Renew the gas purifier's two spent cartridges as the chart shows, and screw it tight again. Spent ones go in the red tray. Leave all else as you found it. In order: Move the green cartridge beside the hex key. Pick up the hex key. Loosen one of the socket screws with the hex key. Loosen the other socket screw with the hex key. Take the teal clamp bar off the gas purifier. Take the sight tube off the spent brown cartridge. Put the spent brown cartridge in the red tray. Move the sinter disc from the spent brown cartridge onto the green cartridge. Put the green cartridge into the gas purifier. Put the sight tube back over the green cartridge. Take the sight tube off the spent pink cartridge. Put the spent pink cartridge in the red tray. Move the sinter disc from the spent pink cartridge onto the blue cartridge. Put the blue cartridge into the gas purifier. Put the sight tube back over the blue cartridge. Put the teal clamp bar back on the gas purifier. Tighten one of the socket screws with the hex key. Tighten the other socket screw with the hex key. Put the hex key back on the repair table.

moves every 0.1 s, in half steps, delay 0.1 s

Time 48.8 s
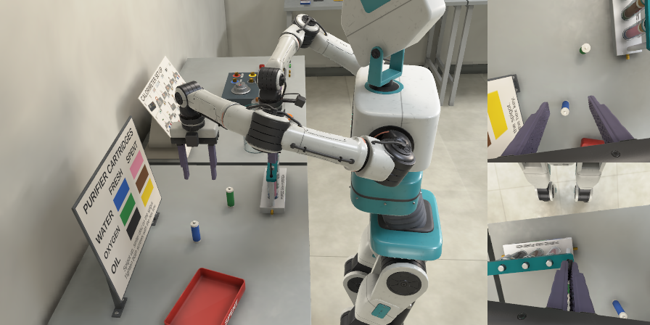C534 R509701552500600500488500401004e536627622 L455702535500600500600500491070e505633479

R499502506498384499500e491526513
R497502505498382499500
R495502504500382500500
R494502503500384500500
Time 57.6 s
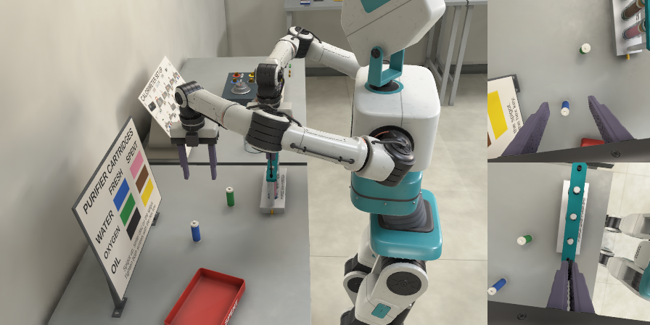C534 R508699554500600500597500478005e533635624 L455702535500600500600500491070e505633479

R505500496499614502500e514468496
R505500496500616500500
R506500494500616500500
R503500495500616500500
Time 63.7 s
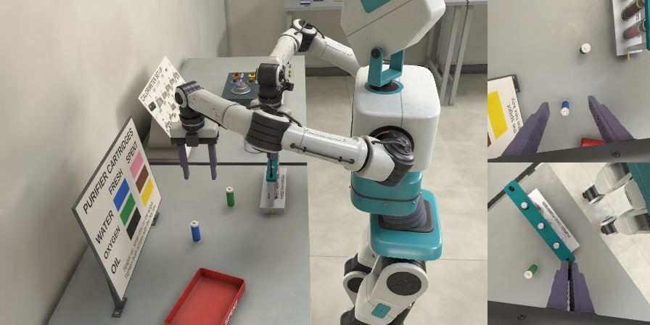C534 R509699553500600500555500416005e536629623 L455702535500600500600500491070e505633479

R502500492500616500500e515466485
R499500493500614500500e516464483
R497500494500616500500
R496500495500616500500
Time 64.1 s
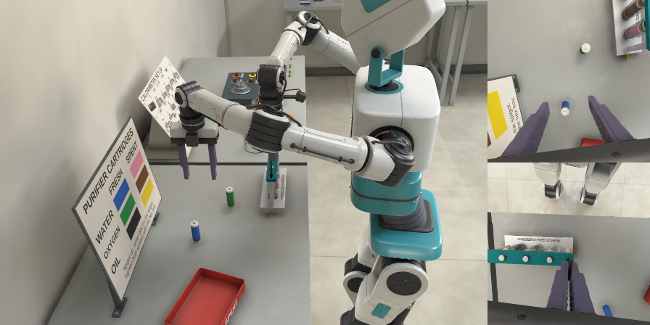C534 R509699552500600500471500404005e539622620 L455702535500600500600500491070e505633479

R496500495500614500500
R493500496500614500500
R495500497502608501500
R496502498502566501500
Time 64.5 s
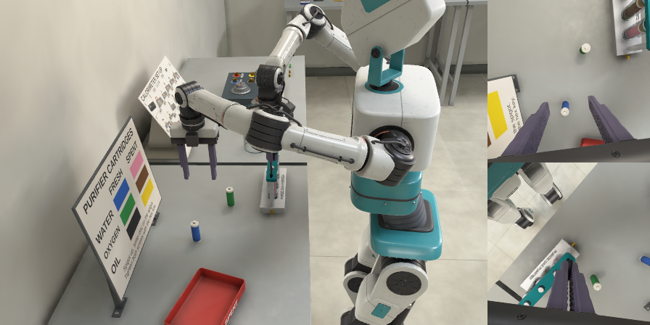C534 R508699551500600500404500471005e543614614 L455702535500600500600500491070e505633479

R498504499500522500500
R500506500
R500508500
hold
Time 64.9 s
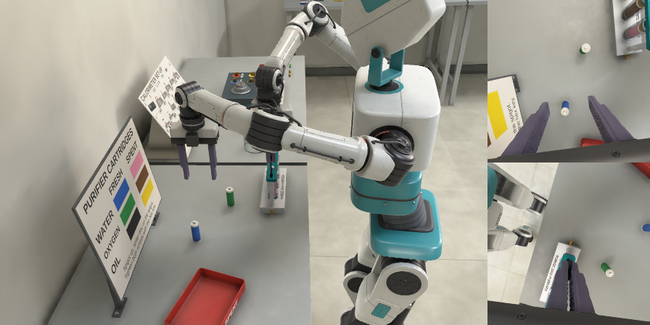C534 R507700550500600500400500491004e543613613 L455702535500600500600500491070e505633479

hold
R504502502500452500500
R506502501500404500500
R505502503498390499500
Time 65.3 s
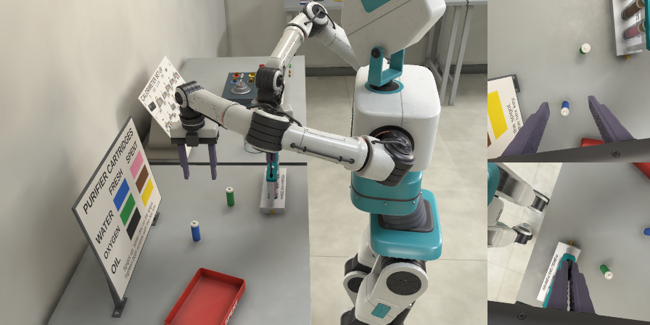C534 R508701550500600500403500476004e542615614 L455702535500600500600500491070e505633479

R504502505498388499500
R503502506498386499500
R503502506500386500500e488528519
R501502507500388500500
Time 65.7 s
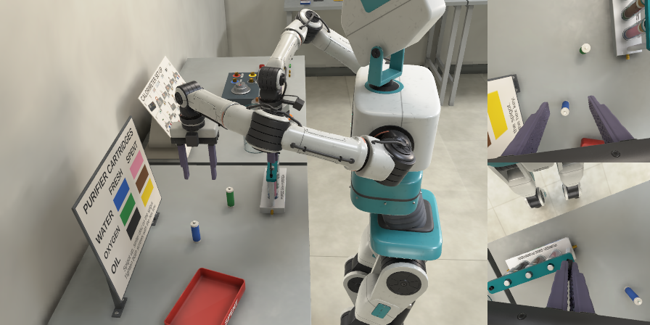C534 R509701552500600500463500407004e538623620 L455702535500600500600500491070e505633479

R501502507500388500500
R499502506499388497500 L500500500
R497502505501386498500
R495502504500386500500
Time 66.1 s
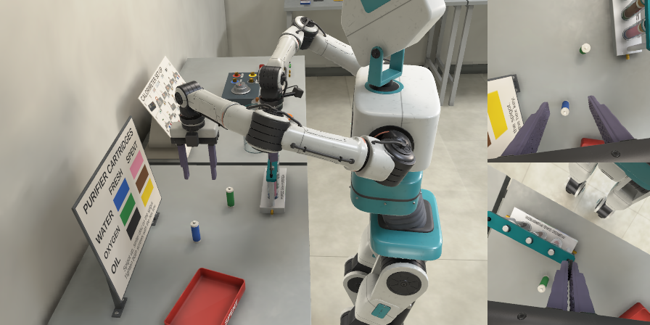C534 R509701553500600500546500411005e535629623 L455702535500600500600500491070e505633479

R495502504498388499500e493524510
R494502503498388499500
R493502501498386499500
R493502501500386500500
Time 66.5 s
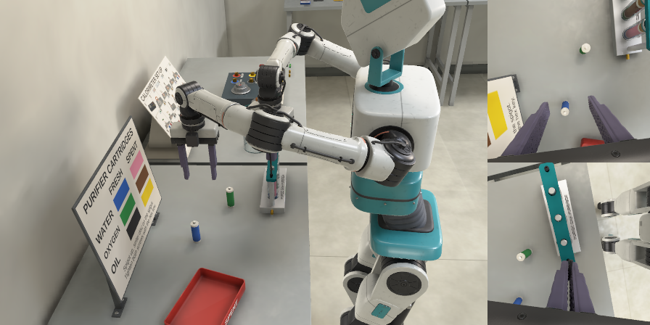C534 R508701554500600500597500476005e533635624 L455702535500600500600500491070e505633479

R494502499500386500500
R493502496500388500500
R494502494499388497500
R494502494499386497500e494514494
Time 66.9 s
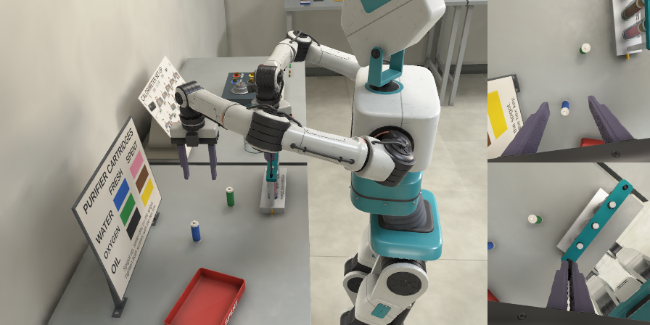C534 R506701554499600500587500549005e532639624 L455702535500600500600500491070e505633479

R497502494500386500500e494514494
R499500493499388502500
R499500493500388500500
R499500493501388498500
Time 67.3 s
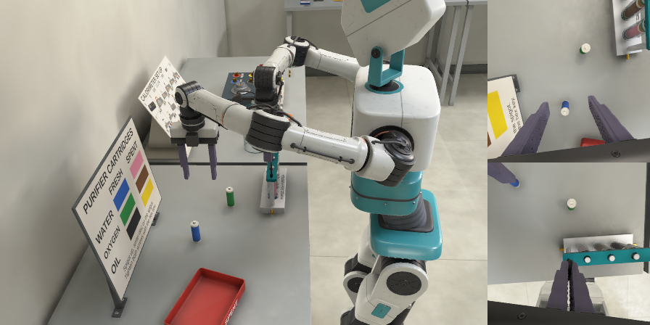C534 R506701553499600500520500598004e530643623 L455702535500600500600500491070e505633479

R502500492500388500500
R504500493498388499500
R505500496500396500500
R504502497500436500500
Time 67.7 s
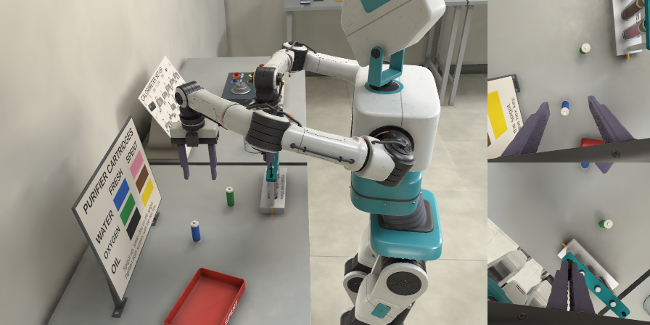C534 R506701551500600500439500579004e529647621 L455702535500600500600500491070e505633479

R501500498500476500500
hold
hold
R500494500500498500500
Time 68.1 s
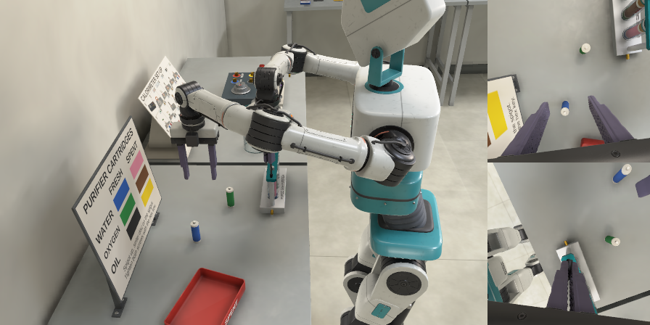C534 R506701551500600500418500558004e529648621 L455702535500600500600500491070e505633479

R500488500500494500500
R500480500
R500474500500502500500
R499472502500524500500
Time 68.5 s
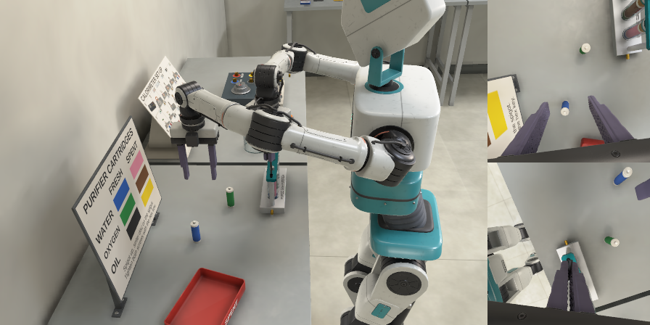C534 R506697551500600500417500556004e529646620 L455702535500600500600500491070e505633479

R500472504500548500500e508472502
R502472513500576500500e516454513
R502476522500596500500e521448520
R504482527500604500500e521460525
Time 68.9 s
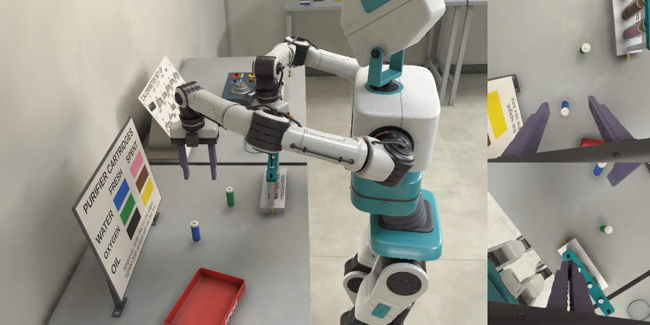C534 R506692552500600500441500581004e531640621 L455702535500600500600500491070e505633479

R503488529498604499500e520472526
R504492531500604500500
R503494533500606500500
R505496534500606500500
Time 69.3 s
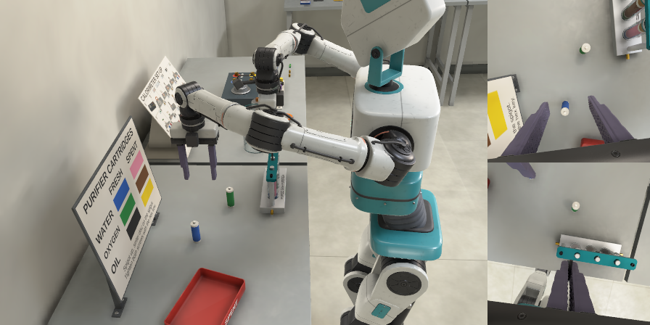C534 R507689558500600500516500599005e535632627 L455703535500600500600500491070e505633479

R505500534500604500500
R504500531500604500500e523478526
R504500531500604500500e525476525
R504502531500604500500e526476523
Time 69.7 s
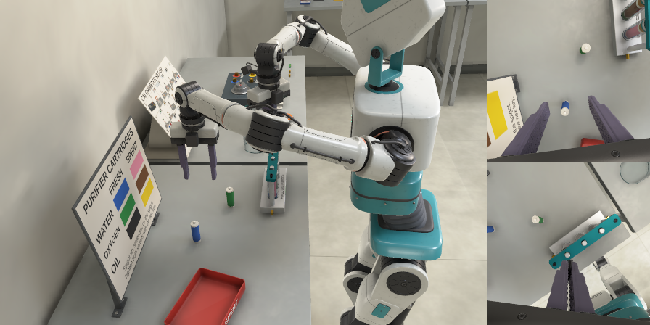C534 R508689566500600500582500557004e540628633 L455702535500600500600500491070e505633479

R503504533500606500500
R503504533500606500500
R505504534500604500500
R505504534500604500500
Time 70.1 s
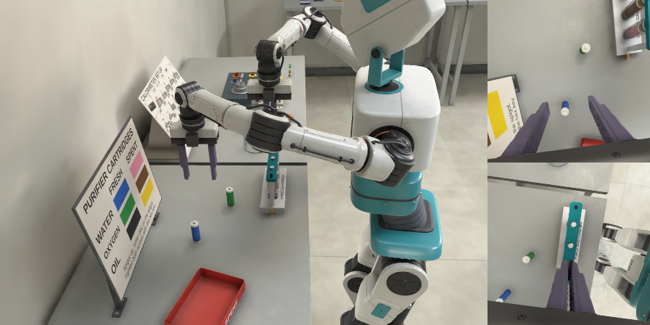C534 R509690574500600500596500471004e547623639 L455702535500600500600500491070e505633479

R504504531500606500500
R504504531500606500500
R504504531500604500500
R503504533500604500500
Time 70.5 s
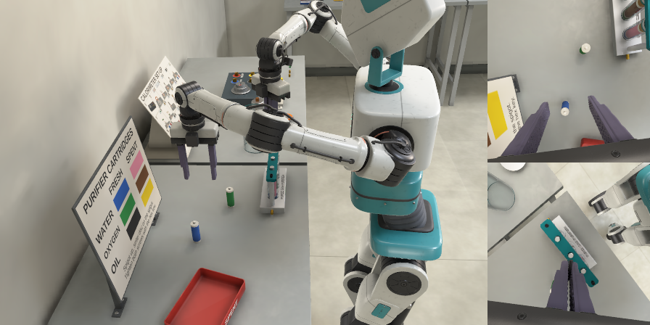C534 R509690580500600500554500416004e551620643 L455702535500600500600500491070e505633479

R503506533500604500500
R506508532503606499500e528478508
R504506531503606499500e529474504
R504506531500604500500e529478504
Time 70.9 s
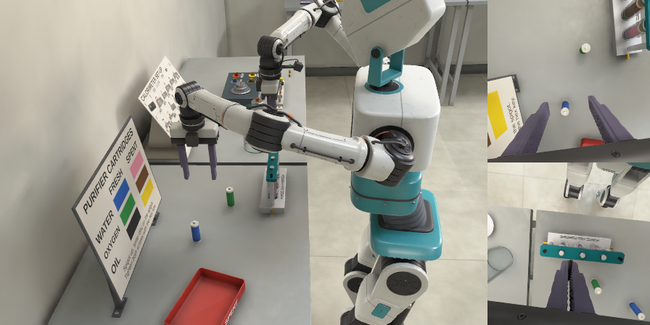C534 R510692587500600500477500403004e557617646 L455702535500600500600500491070e505633479

R504508531500604500500e528480506
R503508533502604501500e526480502
R504506531502602501500e525478500
R504506527500590500500e521484502
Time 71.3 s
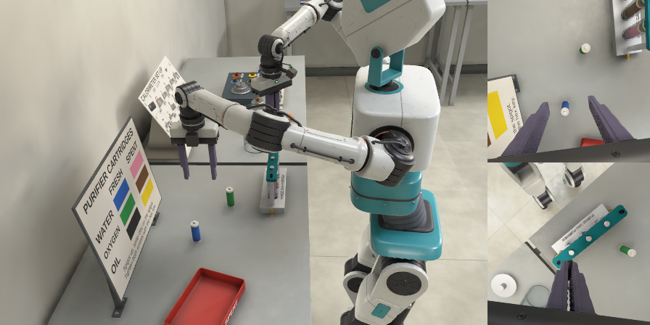C534 R511694595500600500410500457004e564611647 L455702535500600500600500491070e505633479

R502504522500574500500e513494505
R501504514501548498500
R501502507501522498500
R499500502500508500500
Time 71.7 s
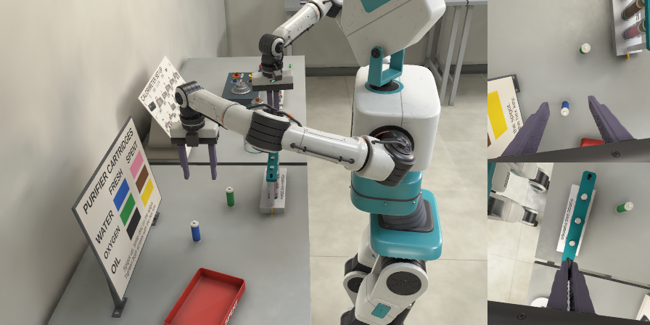C534 R512695599501600500400501503004e566610647 L455703535500600500600500491070e505633479

hold
hold
R499508502500530500500
R498518504500560500500
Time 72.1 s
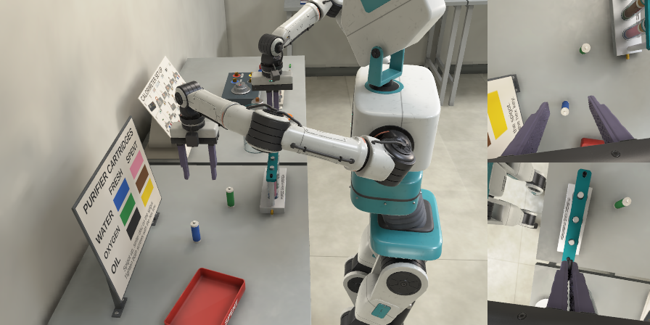C534 R511695599500600500400500505004e566610647 L455702535500600500600500491070e505633479

R497520505500570500500
R495520504500566500500
R496516503502540501500
R499510502
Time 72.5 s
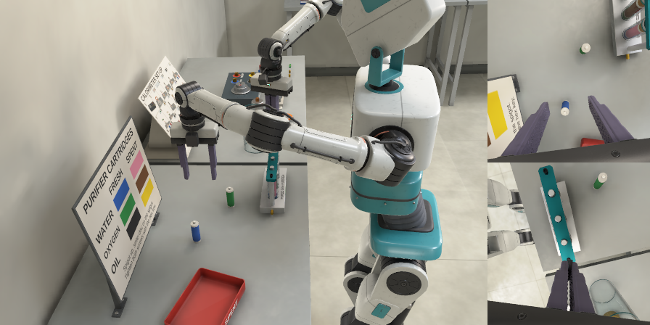C534 R511699601500600500416500554004e566607644 L455702535500600500600500491070e505633479

R502506501
R502508501
R500508500498494499500
R500506500498486499500
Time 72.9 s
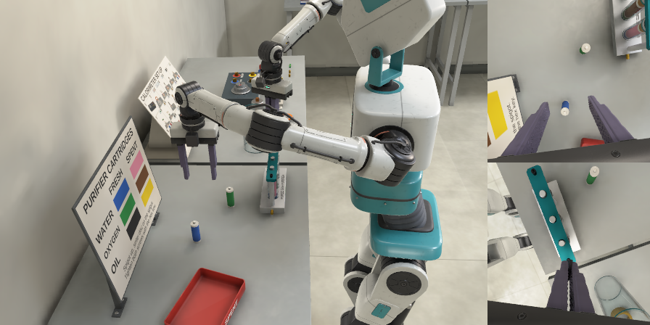C534 R511701601500600500417500555004e566608644 L455702535500600500600500491070e505633479

R502506501500472500500
R503502499500462500500
R503502499500472500500
hold
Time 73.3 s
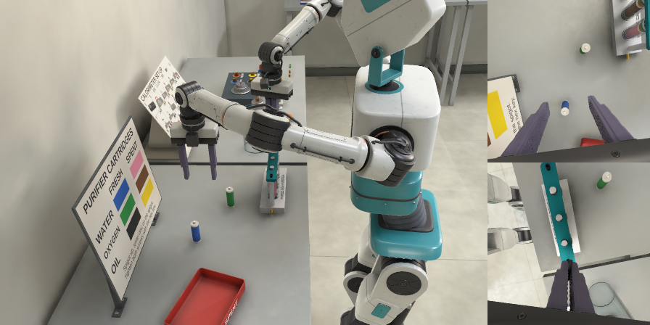C534 R511702600500600500408500539004e565609646 L455702535500600500600500491070e505633479

R500502500
hold
R500502500500492500500
R503502499500454500500
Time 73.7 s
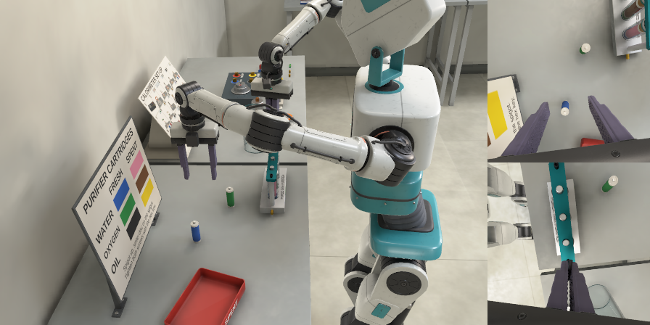C534 R511702600500600500406500534004e565610647 L455702535500600500600500491070e505633479

R505502498500414500500e490536531
R506502501500396500500
R505502503498392499500
R505502503498392499500
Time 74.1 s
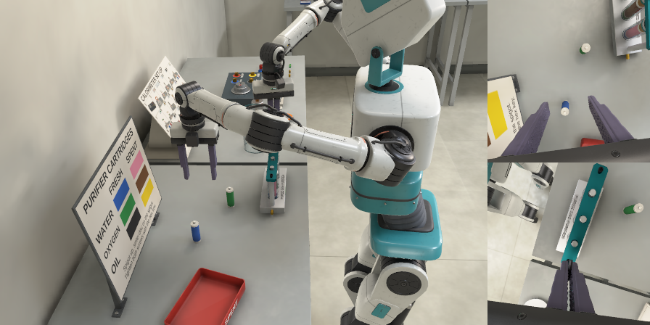C534 R512702600500600500402500481004e564615651 L455702535500600500600500491070e505633479

R504502505500392500500
R504502505500392500500
R503502506500392500500
R501502507498392499500e499524515
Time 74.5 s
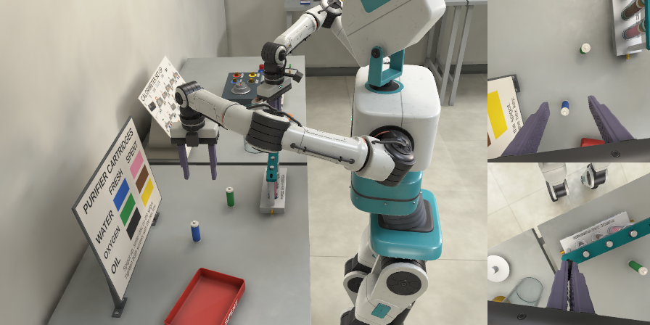C534 R513702601500600500456500410004e562624657 L455702535500600500600500491070e505633479

R501502507498392499500
R499502506500392500500
R497502505500390500500
R497502505500392500500e496518507
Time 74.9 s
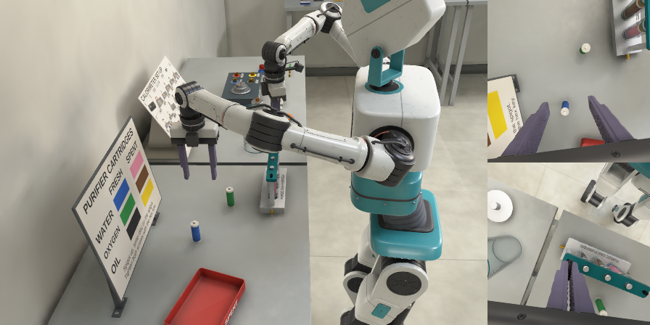C534 R513702603500600500537500407004e562629660 L455702535500600500600500491070e505633479

R495502504500392500500
R494502503500392500500
R494502503498392499500e493518505
R493502501498392499500
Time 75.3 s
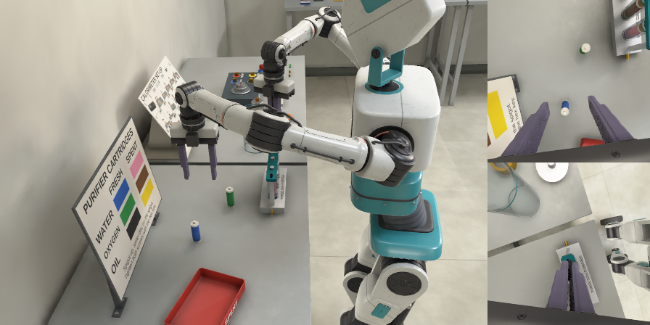C534 R512701604500600501589500454004e561632661 L455702535500600500600500491070e505633479

R494502499500392500500
R494502499500392500500
R493502496500392500500e492512498
R494502494500392500500e496500495
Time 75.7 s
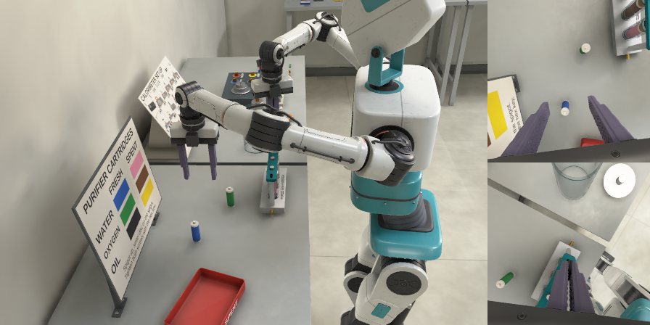C534 R511701604500600500594500534004e559636662 L455702535500600500600500491070e505633479

R496502495500392500500e493504496
R497502494500392500500
R497502494500392500500e490512497
R499502493500392500500
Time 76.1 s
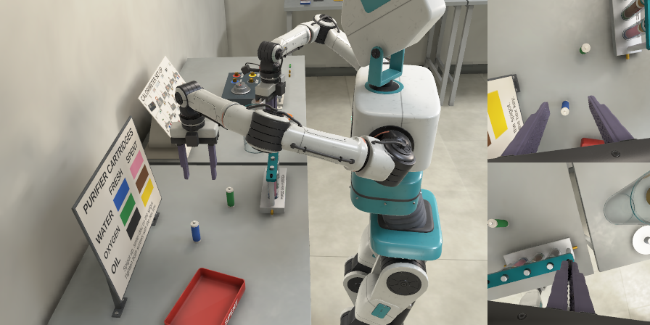C534 R510701603500600500539500592004e557638661 L455702535500600500600500491070e505633479

R501500494500400500500
R500494496500440500500
R500488500500492500500
R499488502500550500500e505482498
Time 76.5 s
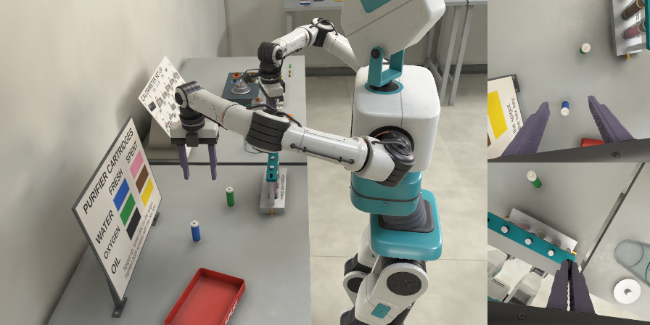C534 R510701602500600500473500596004e556640661 L455703535500600500600500491070e505633479

R500494504500594500500e509480500
R501498507500612500500
R502500508500616500500
R503500506500616500500e512480499
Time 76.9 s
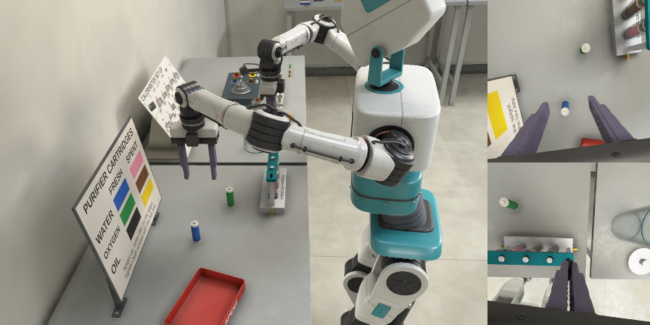C534 R510700603500600500531500595005e557637660 L455702535500600500600500491070e505633479

R504500505500614500500
R507500504500614500500
R508502502500616500500
R506500501499616502500
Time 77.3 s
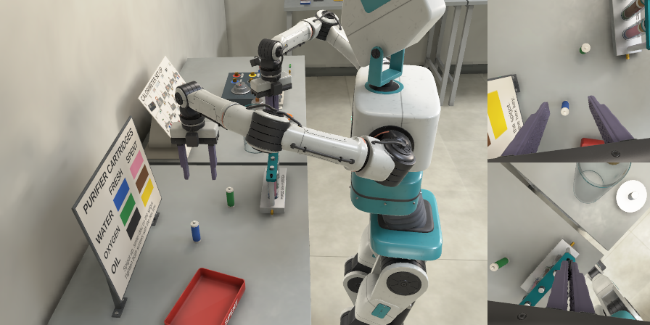C534 R511700604500600500593500537005e559634661 L455702535500600500600500491070e505633479

R507500499500614500500
R506500497500614500500
R506500497500616500500e508478493
R505500496500616500500
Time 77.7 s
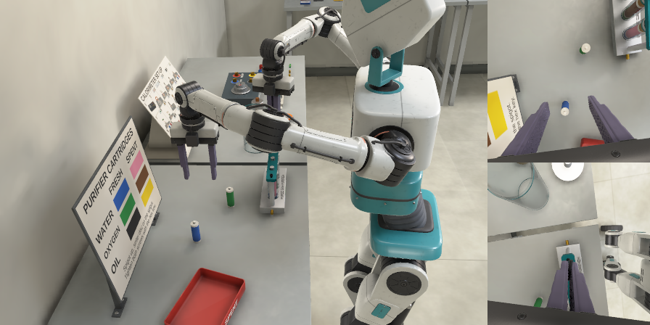C534 R512700604500600500588500452005e561631661 L455702535500600500600500491070e505633479

R504500493500614500500
R502500492500614500500e506474489
R501500494502616501500e507470486
R501500494500616500500
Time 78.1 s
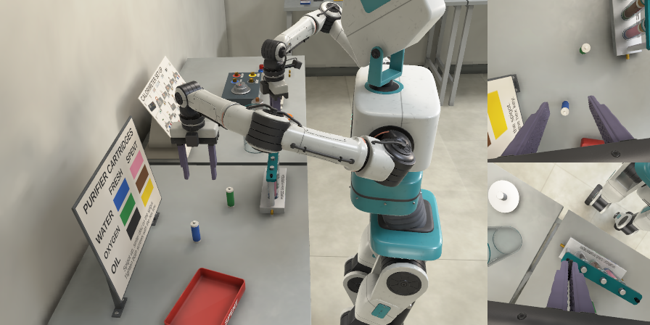C534 R513700602500600500519500402005e563626658 L455702535500600500600500491070e505633479

R498500495500616500500
R496500495500616500500e503470481
R494500494502614501500
R494500494500614500500
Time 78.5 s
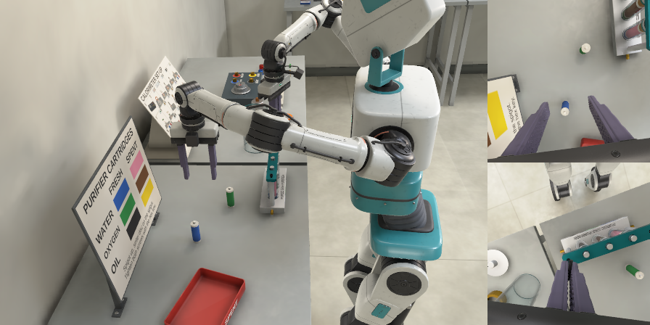C534 R513700601500600500428500430005e564618654 L455702535500600500600500491070e505633479

R495500497500616500500
R494500499500616500500e508468472
R494500499500606500500
R496500500500566500500
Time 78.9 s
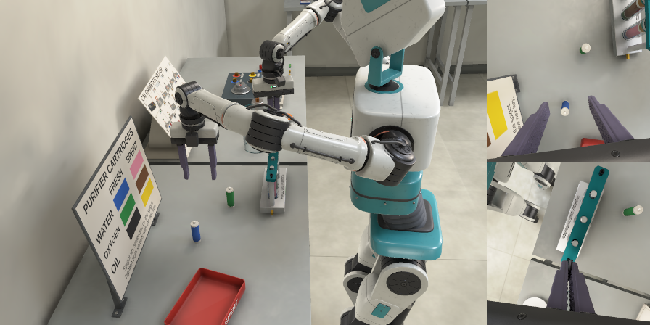C534 R511700600500600500400500510004e565612649 L455703535500600500600500491070e505634479

R499504502500524500500
R499508502
R500508500
R500506500
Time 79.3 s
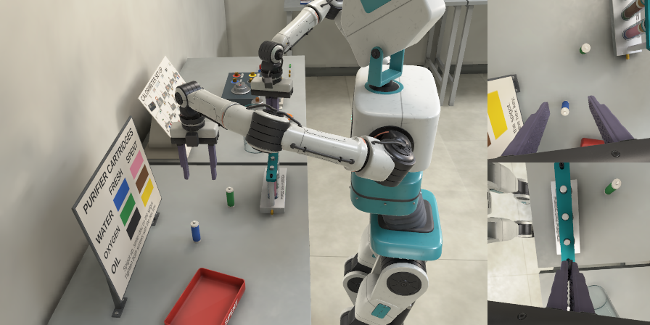C534 R511701600500600500404500529004e565612648 L455702535500600500600500491070e505633479

hold
hold
R503502499500450500500
R507502499500402500500
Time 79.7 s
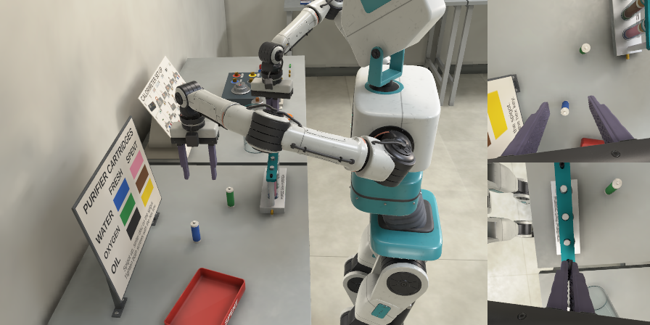C534 R511701600500600500403500524004e565612648 L455702535500600500600500491070e505633479

R506502501500386500500
R507502504498384499500e496528525
R506502506498382499500e498526521
R504502505500382500500
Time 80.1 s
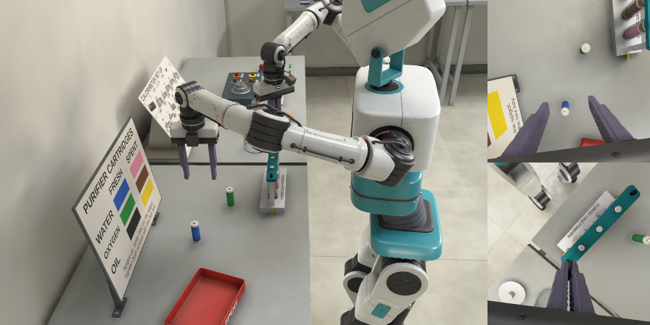C534 R513701601500600500419500442004e564618653 L455702535500600500600500491070e505633479

R503502506500384500500
R501502507500384500500
R501502507500384500500e498526517
R498502508500384500500
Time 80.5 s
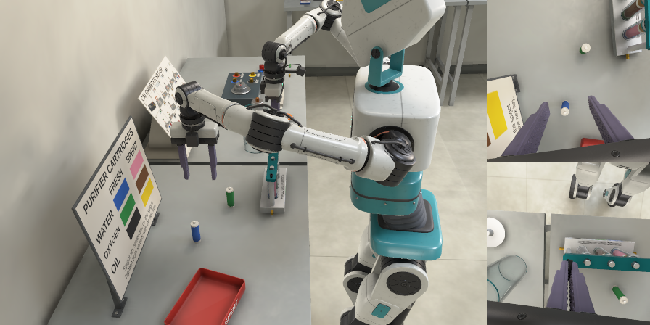C534 R513701602500600500505500400004e563625658 L455702535500600500600500491070e505633479

R496502507498384499500
R494502506498384499500e495522509
R495502504500384500500e496518507
R494502503500384500500
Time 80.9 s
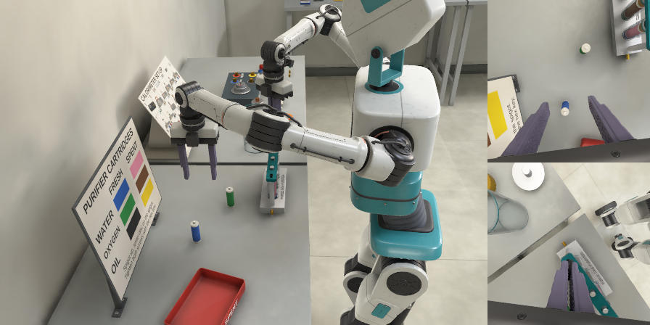C534 R513701604500600500580500440004e561630660 L455702535500600500600500491070e505633479

R492502502500384500500
R493502501498384499500e493518505
R494502499500384500500
R493502496500384500500
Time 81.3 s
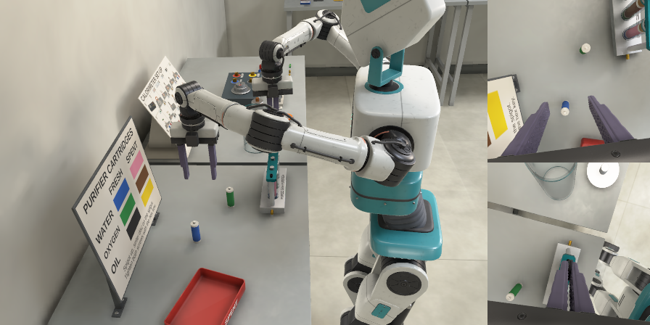C534 R511701604500600500599500513004e560634661 L455702535500600500600500491070e505633479

R493502496500384500500e491516500
R494502494498384499500e492512498
R497502494500384500500e491514500
R498502492500384500500
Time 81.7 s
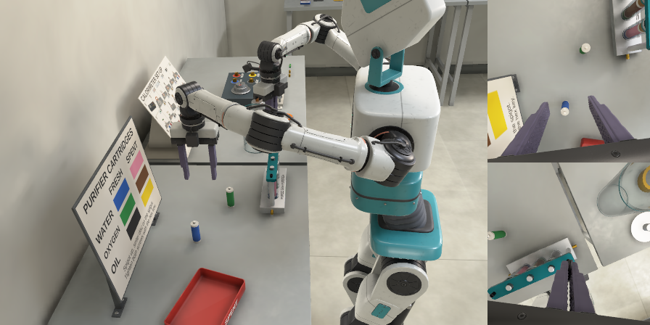C534 R510701603500600500553500585004e558637661 L455702535500600500600500491070e505633479

R499502493500384500500
R499500493498392499500e494512499
R500494496498436499500
R500488500500492500500
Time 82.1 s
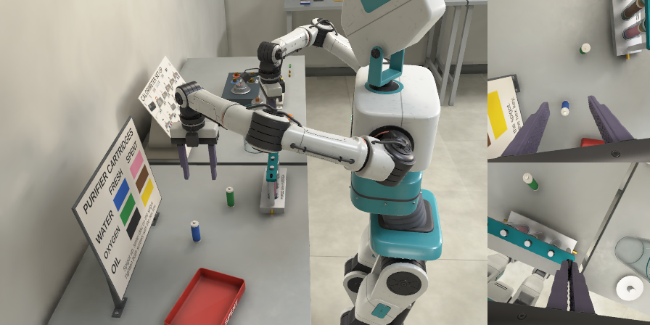C534 R510701602500600500475500597004e556641661 L455703535500600500600500491070e505633479

R501488503500552500500
R500494504500594500500
R501498507500612500500e509482500
R501500507500614500500
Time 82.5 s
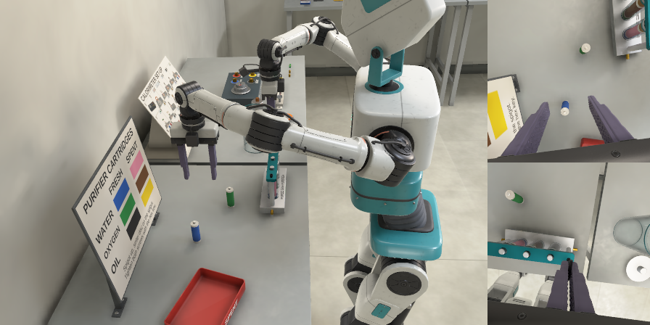C534 R510699603500600500531500595005e557638661 L455702535500600500600500491070e505633479

R503500506500614500500
R506500506500616500500e513482500
R507500504500616500500e513480500
R506500501500614500500e512482499
